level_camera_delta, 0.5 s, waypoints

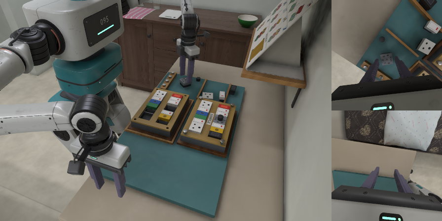R -149 557 349, 0 100 0, -93 0 37, 56. L 95 591 965, 0 100 0, 43 1 -90, 59. Base. Camera 658, 0 64 77, 100 0 0

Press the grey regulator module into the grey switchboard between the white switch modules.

R500500500 L500502500500499500500 B500500500
